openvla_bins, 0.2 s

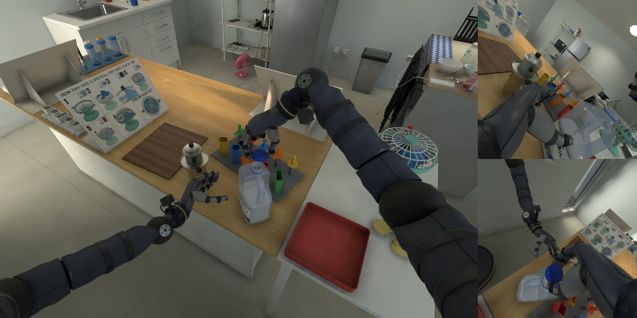R 56 -15 646, -1 77 64, -99 -7 8, 33, tips 15 22 124, 24 70 125, 6 70 125, -10 43 56, -22 42 51. L -63 88 752, 93 -11 35, 33 68 -65, 82, tips 15 2 124, 21 -95 125, 4 -95 125, -13 -96 122, -27 -93 108. Base. Head 8 46. Camera 1623, 0 -69 -72

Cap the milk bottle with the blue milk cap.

127 127 138 144 114 113 49 128 128 128 128 128 128 128 128 128 128 128 128 128 128 128 128 128 128 128 128 128 218 128 128 128 128 128 128 128 128 128 128 128 128 128 128 128 128 128 128 128 128
